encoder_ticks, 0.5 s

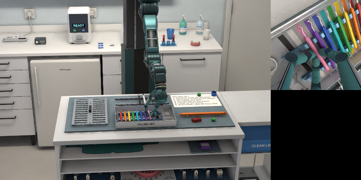R joints 12 36 69 2 -71 144, 613 -159 36, -7 -34 -94, -95 -27 17, 7, tips 0 -9 151, 14 8 153, -8 5 152. Torso joints 715. Base. Camera 2624 -856 1139, -87 26 -41, 29 96 0
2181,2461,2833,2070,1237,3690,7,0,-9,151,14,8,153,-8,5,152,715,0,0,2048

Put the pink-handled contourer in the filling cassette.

2182,2460,2835,2070,1237,3690,10,0,-12,151,16,8,154,-10,6,152,715,0,0,2048
